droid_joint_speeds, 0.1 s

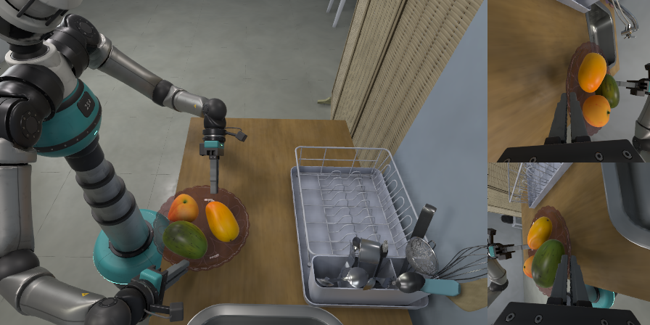R joints -3 45 27 91 -89 95 11, 357 -346 84, 34 66 -66, -18 -65 -74, 4. L joints 38 14 -43 92 -111 73 38, 411 -114 77, 2 -75 -66, -15 -65 74, 5. Torso joints 282. Camera 493 -619 767, 0 66 -75, 100 1 1

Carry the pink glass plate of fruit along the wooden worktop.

[0.03, 0.00, 0.02, 0.00, -0.01, 0.04, 0.01, 1.00, 0.03, 0.00, 0.01, -0.01, 0.02, 0.02, 0.01, 1.00, -0.002]
